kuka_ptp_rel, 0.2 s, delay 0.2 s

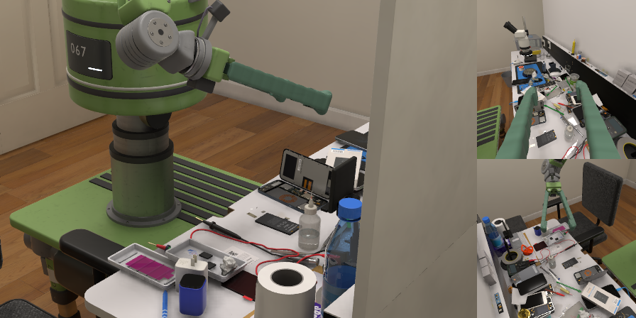R joints -48 61 82 61 80 27, 236 598 283, -83 36 -43, 34 93 13, 101. Torso joints 100. Camera 1361 1324 766, -72 -55 -42, -61 79 1

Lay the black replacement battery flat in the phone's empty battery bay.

PTP_REL {A1 -4.08, A2 -4.53, A3 3.75, A4 -7.30, A5 -9.69, A6 -2.53}
GRIP(48.5)
